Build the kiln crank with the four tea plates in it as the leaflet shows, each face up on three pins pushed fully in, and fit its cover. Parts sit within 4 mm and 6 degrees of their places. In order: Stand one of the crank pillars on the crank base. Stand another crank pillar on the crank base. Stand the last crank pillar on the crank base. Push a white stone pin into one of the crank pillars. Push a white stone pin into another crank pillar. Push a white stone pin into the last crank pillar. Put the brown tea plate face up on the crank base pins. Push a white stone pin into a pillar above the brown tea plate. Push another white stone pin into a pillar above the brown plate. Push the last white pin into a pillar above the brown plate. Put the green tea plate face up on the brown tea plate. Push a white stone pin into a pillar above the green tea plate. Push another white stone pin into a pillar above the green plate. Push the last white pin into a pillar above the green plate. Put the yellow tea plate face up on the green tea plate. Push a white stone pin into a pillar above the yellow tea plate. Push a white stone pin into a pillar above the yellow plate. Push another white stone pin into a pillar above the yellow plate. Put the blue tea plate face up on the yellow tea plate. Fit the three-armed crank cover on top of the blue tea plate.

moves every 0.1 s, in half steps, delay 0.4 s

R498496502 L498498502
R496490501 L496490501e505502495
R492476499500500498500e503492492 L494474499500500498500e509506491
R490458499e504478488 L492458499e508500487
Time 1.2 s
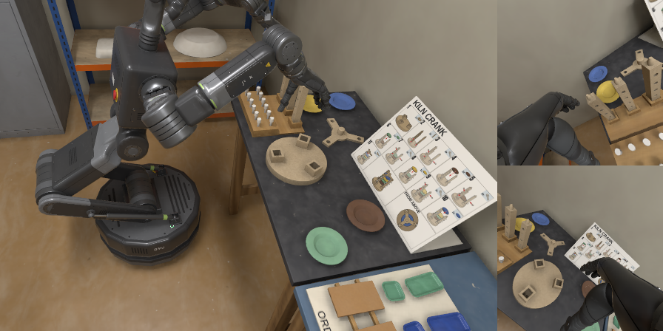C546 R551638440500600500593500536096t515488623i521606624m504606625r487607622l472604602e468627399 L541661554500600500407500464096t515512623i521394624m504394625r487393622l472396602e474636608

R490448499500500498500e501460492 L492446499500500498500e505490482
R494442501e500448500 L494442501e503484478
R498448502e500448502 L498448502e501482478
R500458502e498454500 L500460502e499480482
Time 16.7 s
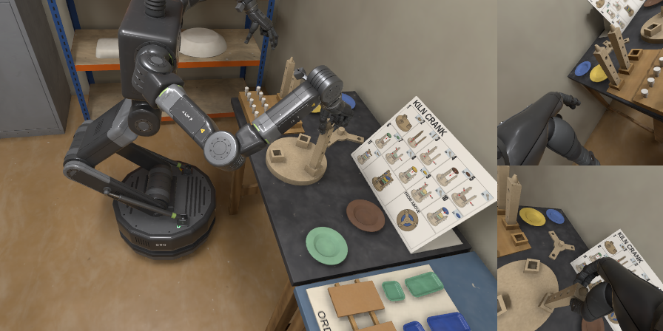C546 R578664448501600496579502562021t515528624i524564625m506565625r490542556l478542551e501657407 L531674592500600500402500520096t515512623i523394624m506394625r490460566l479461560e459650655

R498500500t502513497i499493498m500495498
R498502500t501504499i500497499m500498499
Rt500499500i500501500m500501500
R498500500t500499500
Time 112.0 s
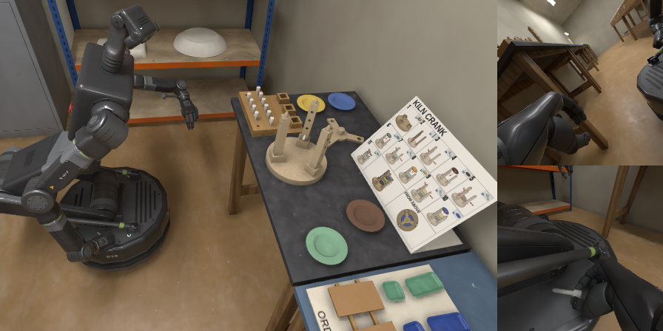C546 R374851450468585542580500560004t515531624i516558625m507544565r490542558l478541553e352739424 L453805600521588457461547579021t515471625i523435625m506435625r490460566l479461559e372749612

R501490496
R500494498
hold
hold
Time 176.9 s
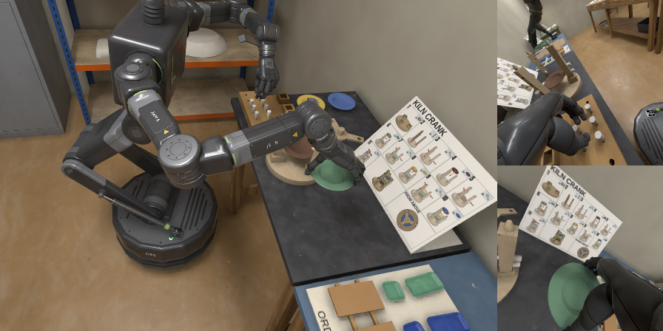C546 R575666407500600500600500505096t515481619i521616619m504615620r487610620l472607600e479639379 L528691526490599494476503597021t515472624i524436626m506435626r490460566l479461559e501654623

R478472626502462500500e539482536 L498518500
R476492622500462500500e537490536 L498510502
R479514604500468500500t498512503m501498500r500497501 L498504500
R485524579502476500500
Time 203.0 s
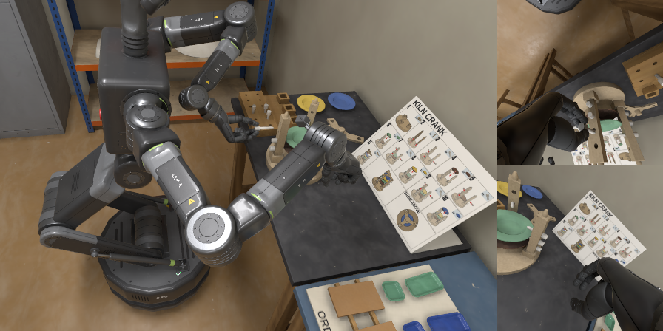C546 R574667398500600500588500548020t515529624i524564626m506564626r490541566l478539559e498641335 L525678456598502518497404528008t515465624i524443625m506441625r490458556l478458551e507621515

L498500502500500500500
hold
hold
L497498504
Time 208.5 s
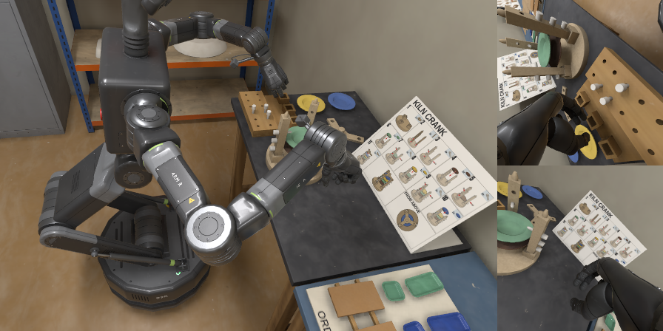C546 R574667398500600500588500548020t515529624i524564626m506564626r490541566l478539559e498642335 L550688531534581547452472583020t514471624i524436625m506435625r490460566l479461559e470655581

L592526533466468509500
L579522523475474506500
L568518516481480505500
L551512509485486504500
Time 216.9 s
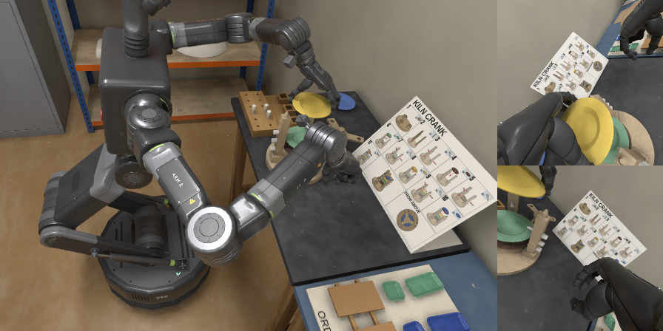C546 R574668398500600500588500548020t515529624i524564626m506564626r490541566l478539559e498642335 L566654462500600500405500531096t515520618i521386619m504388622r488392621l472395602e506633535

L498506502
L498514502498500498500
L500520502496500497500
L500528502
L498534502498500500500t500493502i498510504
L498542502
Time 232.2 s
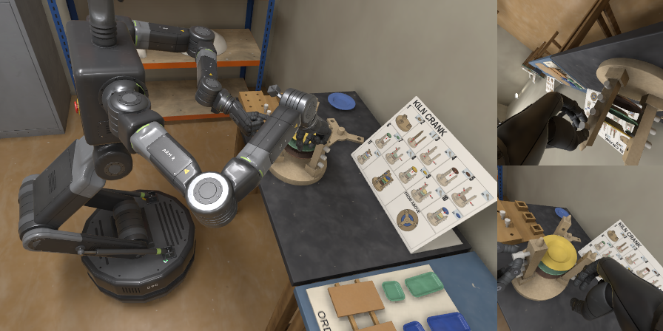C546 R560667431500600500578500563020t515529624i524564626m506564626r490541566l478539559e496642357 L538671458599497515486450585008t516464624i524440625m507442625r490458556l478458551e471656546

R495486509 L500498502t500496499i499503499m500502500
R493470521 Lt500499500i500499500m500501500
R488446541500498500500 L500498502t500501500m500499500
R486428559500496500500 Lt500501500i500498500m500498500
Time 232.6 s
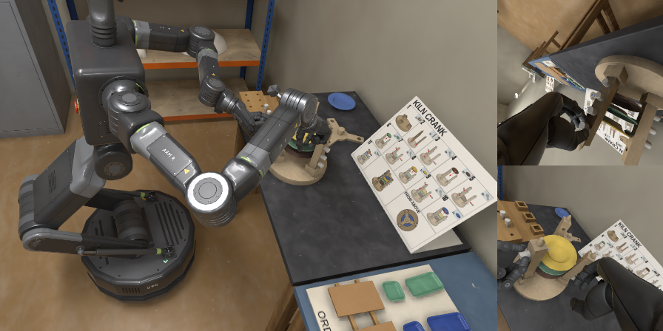C546 R560667431500600500578500563020t515529624i524564626m506564626r490541566l478539559e496642357 L540671458599497515486450585008t516464624i524440625m507442625r490458556l478458551e471655546

R480420580500494500500 Lt500502500i500498500m500497500
R474422599500494500500 Lt500503500i500497500m500497500
R470442613500492500500 Lt500504500i500497500m500496500
R469466621498492500500e546472585 L496496501t500504500r500501502l500501502
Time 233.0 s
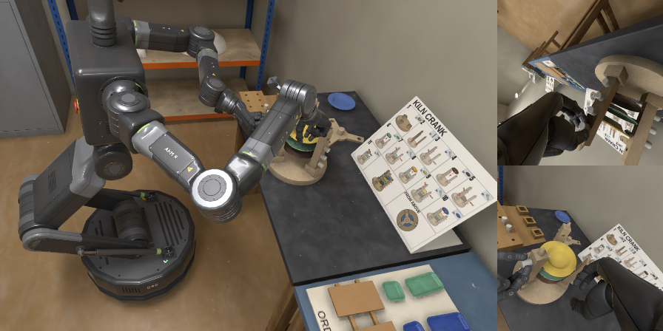C546 R559661436500600500578500563020t515529624i524564626m506564626r490541566l478539559e499640360 L540671458599497515486450585010t515466625i524439625m507441625r490458556l478458551e471655546

R468498623498492500500 L490496499r500501504l500501503
R468526623500492498500 L484496498r501503505l501502505
R471554615502494498500 L472496498r500501506l501501503
R473572607502494500500 L458494500498500502500l501502503
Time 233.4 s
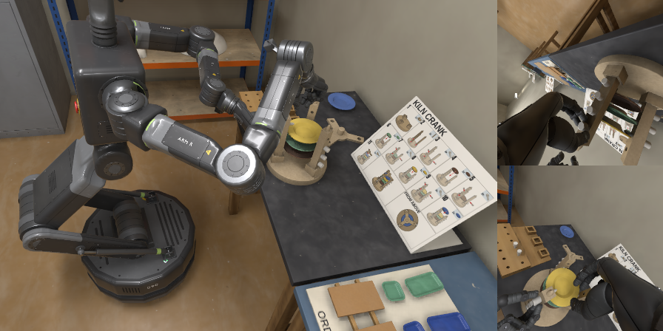C546 R554646456500600500574500567020t515529624i524564626m506564626r490541566l478539559e511635376 L540672459599497515486450585017t515469625i524436625m507437625r490458556l478458551e471655546

R474590597500494500500e516534561 L443494514492496511500r500499503l501501503
R476600585500494498500e510540554 L432496535487490520500r500500502
R479608576e507550548 L424500562481486532500r500500502l500500502
R482608566502496500500e504554543 L423506584476482541500e466502568
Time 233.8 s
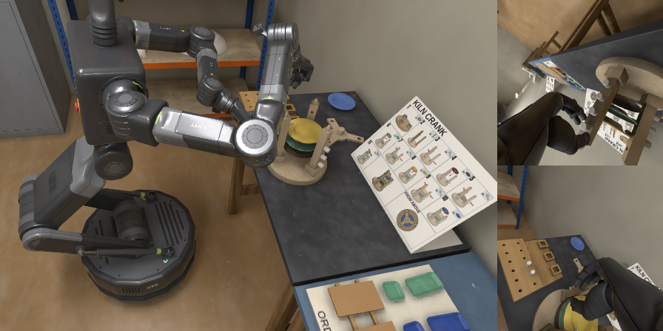C546 R548651483500600500571500571020t515529624i524564626m506564626r490541566l478539559e519634395 L537671458599497514486450585021t515471625i524435625m507436625r490460561l478460555e471656546

R486600553 L423510600473478547500r500500501l500500501
R489584537500498498500 L422510606471478548500
R491566521500498498500 L422514606471478550500
R495548509 L424514606471476550500
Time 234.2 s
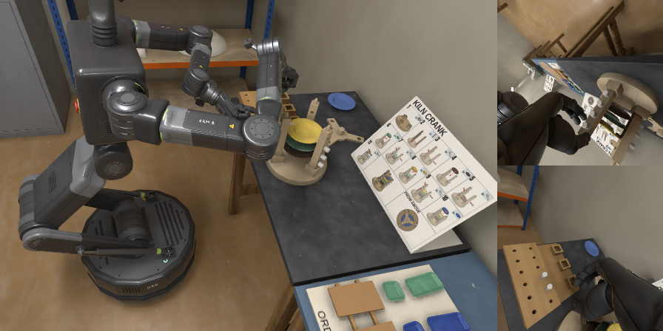C546 R544673502500600499568500574020t515529624i524564626m506564626r490541566l478539559e522643408 L523672466597513520488456589021t515471625i524435625m507435625r490460565l479461558e468657553

R498536502 L424514606468476552500
R498526500 L424516608468476552500
R500516500 L426516609471478550500
R498510500 L428516611470478552500
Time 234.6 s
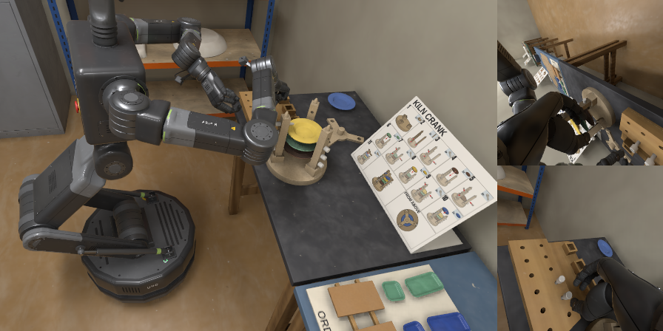C546 R541692511500600500566500575020t515529624i524564626m506564626r490541566l478539559e521653414 L506676488582551527487471595021t515471625i524435625m507435625r490460566l479461559e455658572

L428518611468476552500
L430518607471476550500
L437516600473480547500
R500498498 L448514583476482539500
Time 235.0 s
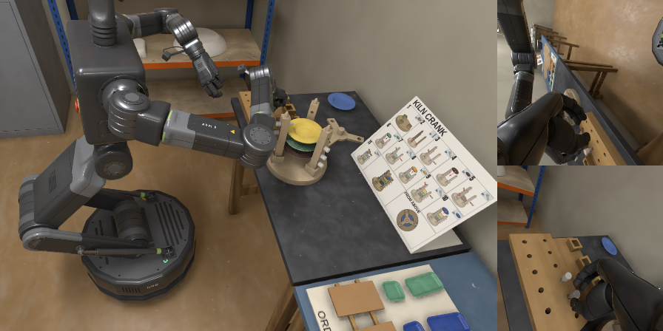C546 R541699511500600500566500575020t515529624i524564626m506564626r490541566l478539559e521657414 L489681512552582523479487597021t515471625i524435625m507435625r490460566l479461559e430658591

L461510559484486528500
L477506535489492519500
L490502517
L497498504
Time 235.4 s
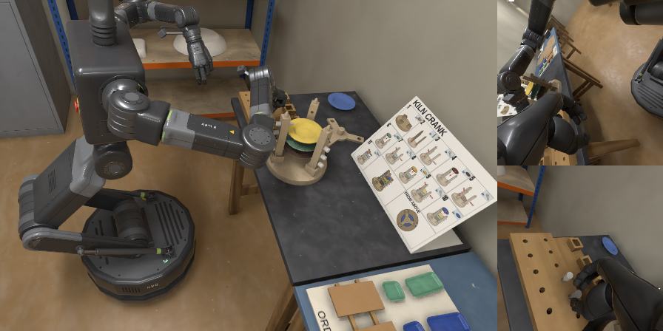C546 R541700511500600500566500575020t515529624i524564626m506564626r490541566l478539559e521657414 L472686534516598508466497594021t515471625i524435625m507435625r490460566l479461559e400655600

hold
hold
hold
hold
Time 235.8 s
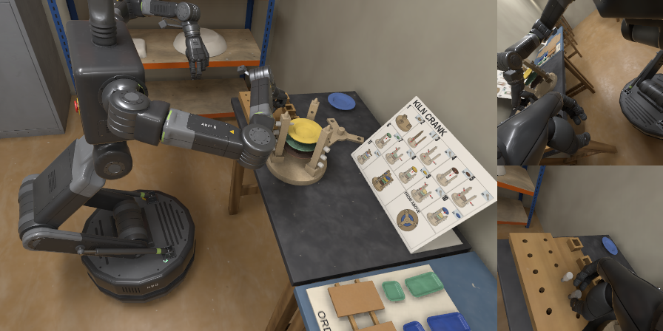C546 R541700511500600500566500575020t515529624i524564626m506564626r490541566l478539559e521657414 L466688544501600499460501592021t515471625i524435625m507435625r490460566l479461559e391653600

R499498496
R499498494 L501498496
hold
L499498496
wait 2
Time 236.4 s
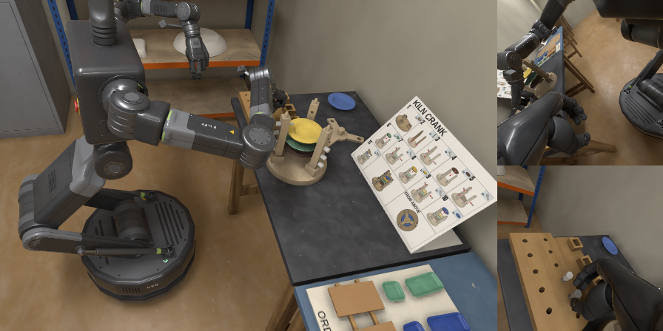C546 R541700511500600500566500575020t515529624i524564626m506564626r490541566l478539559e521657414 L466688544500600500460500592021t515471625i524435625m507435625r490460566l479461559e391653600

Rt500505500i500493500m500494500
R501500496
Rt500505500i500493499m500494499
Rt500505500i499493499m500494499
Rt500502499i499498499m500498499
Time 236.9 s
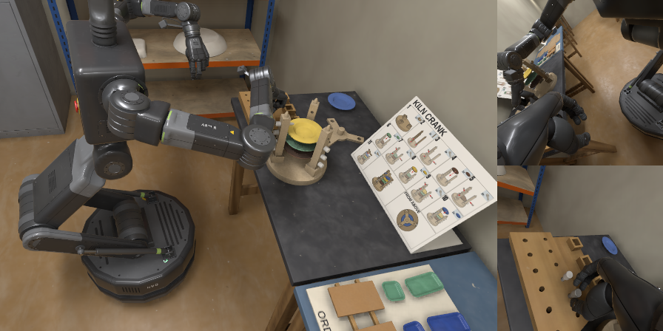C546 R541700511500600500566500575020t515529624i524564626m506564626r490541566l478539559e521657413 L466688543500600500460500592021t515471625i524435625m507435625r490460566l479461559e391653600

Rt501507498i499497499m500497499r500500499l501500499 L500498498
Rt501510496i499496498m500497498r500500497l501500497
Rt501510497
R498490498i499495498m499496498r500500497l501500497
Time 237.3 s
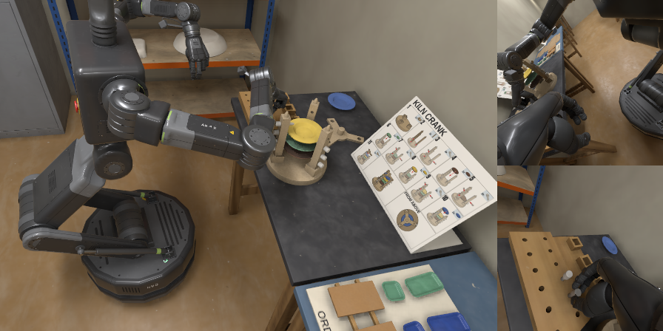C546 R541700511500600500566500575009t515533625i524557626m506558626r490541566l478539559e520657413 L466688543500600500460500592021t515471625i524435625m507435625r490460566l479461559e391653600

R498476498r500500497l501500498
R498452498l500500498e506472501
R498430498m500496499r500500497l500500498e508460503 Le500494500
R500414498e505456505 L498498498
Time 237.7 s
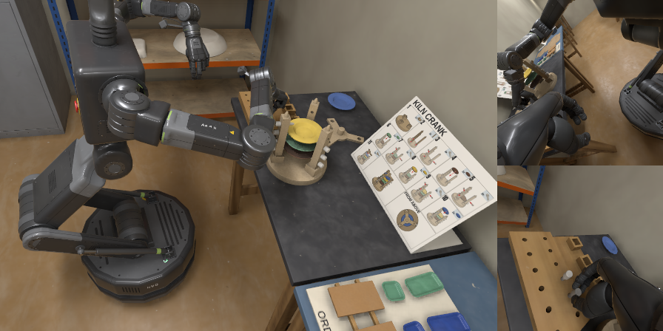C546 R541700511500600500566500575008t515534624i524557625m507558625r490541563l479539557e520657413 L466688543500600500460500592021t515471625i524435625m507435625r490460566l479461559e391653600

R498412498r500501497l500501498e505456509
R498428498500500502500
R500452498
R500474498r500501498l500501499
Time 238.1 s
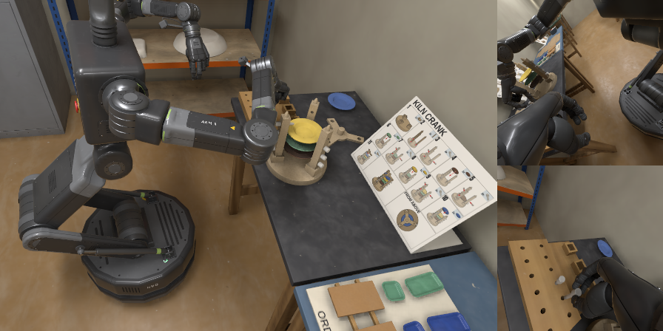C546 R541689511500600500566500575008t515534624i524557625m506557625r490540560l479539554e521652413 L466688543500600500460500592021t515471625i524435625m507435625r490460566l479461559e391652600

hold
hold
Rr499501499l500501499
B505496500
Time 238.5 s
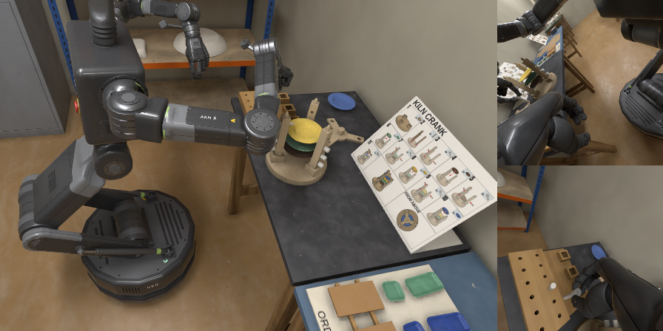C546 R542675511500600500566500575008t515534624i524557625m506557625r490541557l479540552e522644415 L466688543500600500460500592021t515471625i524435625m507435625r490460566l479461559e391652600

B513490500
B521482500
B530475500
B537469500
B543465500
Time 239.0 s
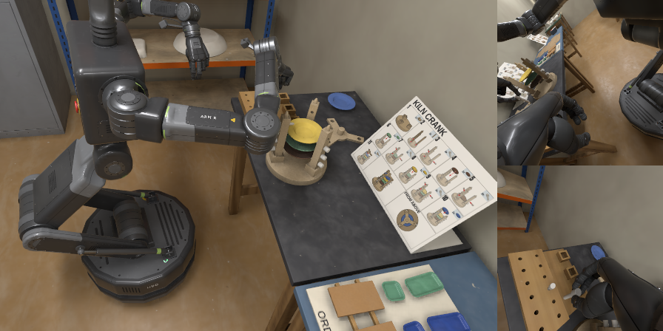C546 R542675511500600500566500575008t515534624i524557625m506557625r490543556l478542551e523644415 L466688543501600500460501592021t515471625i524435625m507435625r490460566l479461559e392652600

B547461500
B549460501
B549459501
B548460500
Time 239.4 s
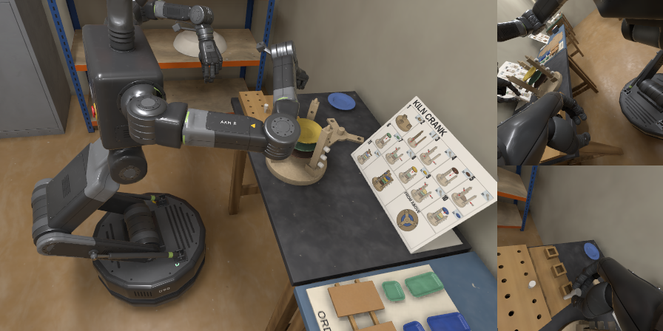C546 R557675506500600500566500575008t515534624i524557625m506557625r489543556l478542551e538644410 L482688538501600500460500592021t515471625i524435625m507435625r490460566l479461559e408652596

B546462500
B541466500
L494498499500500500500 B536470500
B529476500
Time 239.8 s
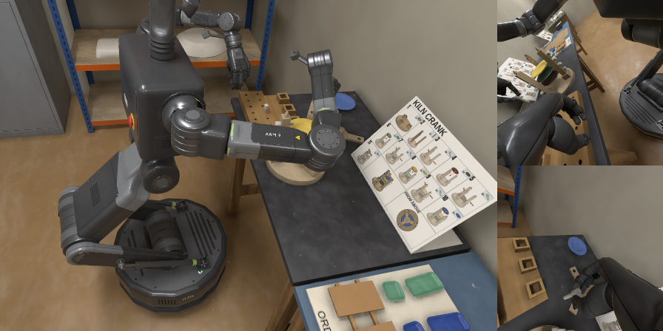C546 R584675499499600500566501575008t515534624i524557625m506557625r489543556l478542551e565644403 L509688531500600500460500592021t515471625i524435625m507435625r490460566l479461559e434652588

B521483500
B511490500
R493496503500500498500
hold
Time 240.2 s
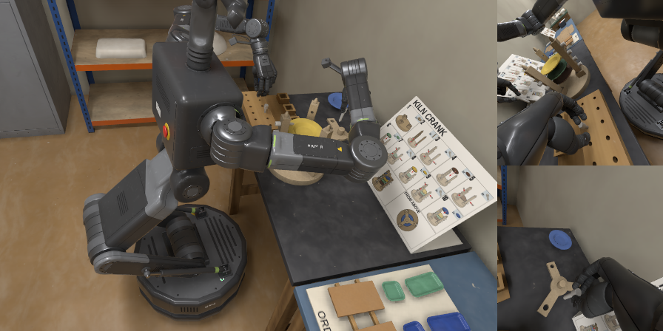C546 R608675492499600500566501575008t515534624i524557625m506557625r489543556l478542551e588644396 L532688524500600500460500592021t515471625i524435625m507435625r490460566l479461559e457652582

hold
R502500500
hold
hold
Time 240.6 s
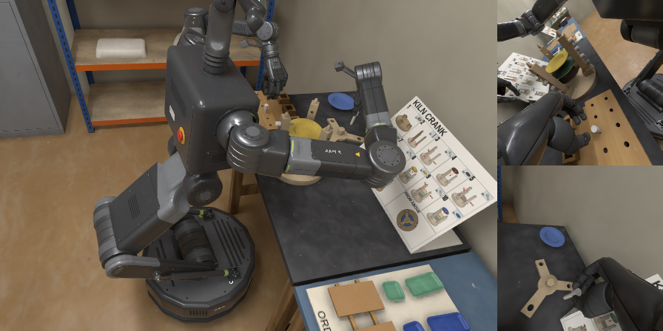C546 R615675490500600500566500575008t515534624i524557625m506557625r489543556l478542551e596644394 L539688522500600500460500592021t515471625i524435625m507435625r490460566l479461559e464652579

hold
hold
hold
hold
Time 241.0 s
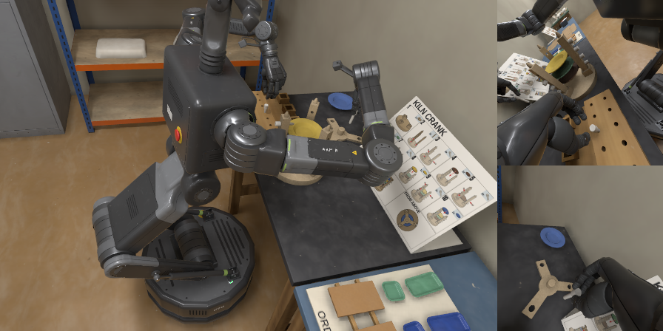C546 R615675490500600500566500575008t515534624i524557625m506557625r489543556l478542551e595644394 L539688523500600500460500591021t515471625i524435625m507435625r490460566l479461559e464652579

L501504496
L501510492
L499518490
L499526490
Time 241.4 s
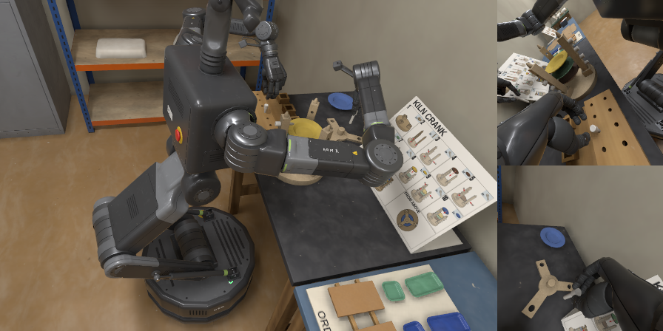C546 R614675490500600500566500575008t515534624i524557625m506557625r489543556l478542551e595644394 L539688522500600500460500592021t515471625i524435625m507435625r490460566l479461559e464652579

L499530494
L501528496
L498526498
L498522498
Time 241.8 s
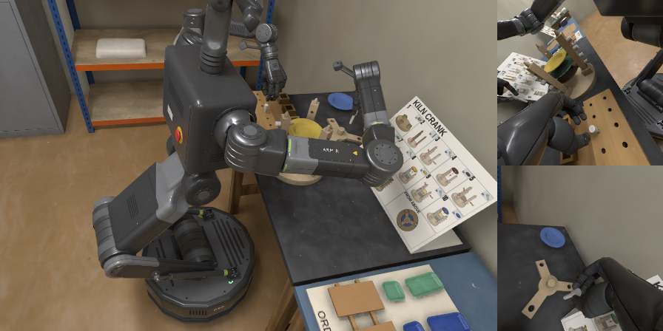C546 R615675490500600500566500575008t515534624i524557625m506557625r489543556l478542551e595644394 L539690521500600500460500591021t515471625i524435625m507435625r490460566l479461559e464653579

L498514498
L498508498
hold
hold
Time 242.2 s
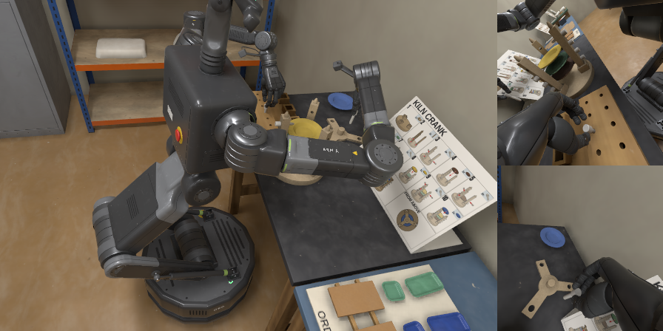C546 R615675490500600500566500575008t515534624i524557625m506557625r489543556l478542551e595644394 L539697521500600500460500592021t515471625i524435625m507435625r490460566l479461559e464655579

hold
L500498498t500494500i500505500m500505500
L500500500502502500500
Lt500494500i500505500m500505500
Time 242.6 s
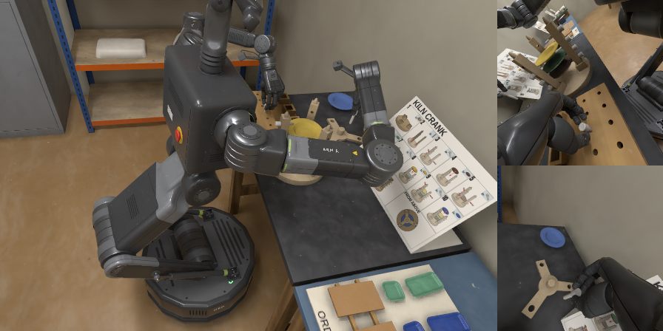C546 R615675490500600500566500575008t515534624i524557625m506557625r489543556l478542551e595644394 L539700521500600500460500592021t515471625i524435625m507435625r490460566l479461559e463656579

Rt500509498i499495499 Lt500494500i500505500m500505500
Lt500499500i500505500m500506500
Lt500495498i499501499m499502499
Lt501490496i499502498m499502497r500500498l500500498
Lt501488496r500500497l501500497
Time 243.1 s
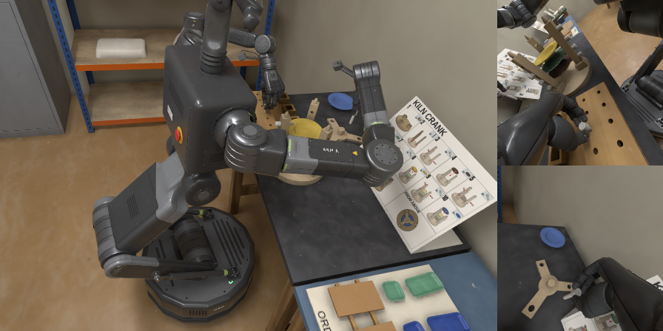C546 R615675490500600500566500575008t515534624i524557625m506557625r489543556l478542551e595644394 L539700521500600500460500592011t515466625i524440625m507440626r490460566l479461559e464656579

L500490498i499504499m500504498r500500497
L500480498500498502500t500492498r500500497l501499497
L505466497497496506500i499505499m500506498r500500497
L513454494492492511500r500500497l500500498
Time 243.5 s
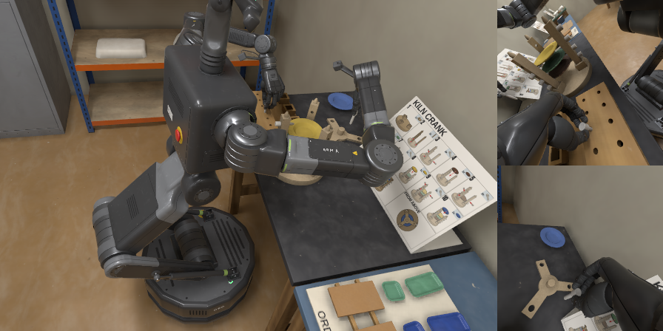C546 R615675490500600500566500575008t514534624i524557626m506557626r489543556l478542551e595644394 L539700521500600500460500592009t515465625i524441625m506441625r490460566l478461559e464656579

L530448488484482524500m500505498r500500497l500500498
L549446483476470541500
L568452477465458558500r500499497l500499498e596508490
L581460473458450569500e598510482
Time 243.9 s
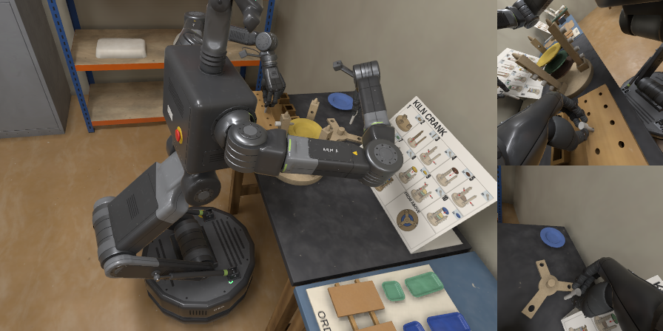C546 R614675490500600500566500575008t514534624i524557626m506557626r489543556l478542551e595644394 L540696521498600499459500591008t515464624i524441625m506441625r490460561l479460555e465655579

L583462473455446574500e588514476
L581464471453446576500r500499499l500499499e572516476
L579468471455446574500
L575470470455446574500
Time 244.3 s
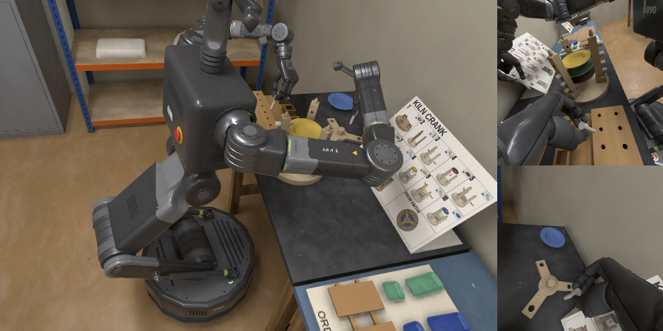C546 R615675490500600500566500575008t514534624i524557626m506557626r489543556l478542551e595644394 L549685517472593478440501580008t515464624i524441625m506441625r490460558l479460553e481657578

L567474469458448571500r499499499
L557480470463454563500
L538490471471464546500e505510495
L522500473481476532500
